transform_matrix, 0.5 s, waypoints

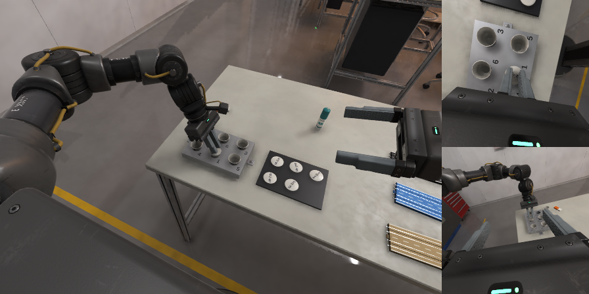R 451 -55 332, 1 97 -24, 100 -2 -1, 110. L 524 243 62, -1 -42 -91, -100 3 0, 14. Camera 120 33 610, 58 27 -77, 43 -90 0
right matrix: 0.018 1.000 0.011 0.451 0.242 -0.015 0.970 -0.055 0.970 -0.015 -0.242 0.332; gripper: 0.110
left matrix: -0.024 -1.000 -0.011 0.524 -0.907 0.026 -0.420 0.243 0.421 0.000 -0.907 0.062; gripper: 0.014

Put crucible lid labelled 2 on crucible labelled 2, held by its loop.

right matrix: 0.018 1.000 0.011 0.451 0.241 -0.015 0.970 -0.055 0.970 -0.014 -0.242 0.332
left matrix: -0.024 -1.000 -0.010 0.525 -0.907 0.026 -0.421 0.242 0.421 -0.001 -0.907 0.061; gripper: 0.009
